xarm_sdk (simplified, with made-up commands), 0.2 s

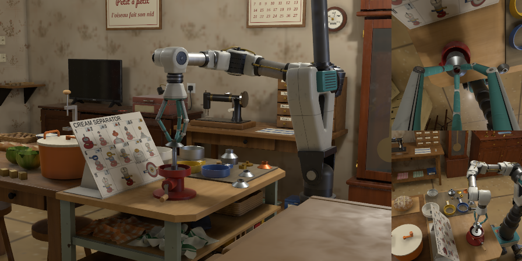R 487 159 207, 0 0 -100, -68 -73 0, 21, tips 0 -17 198, 15 9 198, -14 9 199. Base. Camera -628 1770 526, 53 -83 -14, -84 -54 1
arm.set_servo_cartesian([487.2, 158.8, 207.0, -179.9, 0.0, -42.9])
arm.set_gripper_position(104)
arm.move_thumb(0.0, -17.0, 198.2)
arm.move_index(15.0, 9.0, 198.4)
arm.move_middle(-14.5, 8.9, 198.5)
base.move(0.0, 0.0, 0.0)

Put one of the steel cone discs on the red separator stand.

arm.set_servo_cartesian([485.3, 162.4, 201.2, -180.0, 0.0, -42.9])
arm.set_gripper_position(32)
arm.move_thumb(0.0, 0.8, 192.3)
arm.move_index(-8.1, -5.0, 188.4)
arm.move_middle(9.3, -5.2, 188.5)
base.move(0.0, 0.2, 0.0)
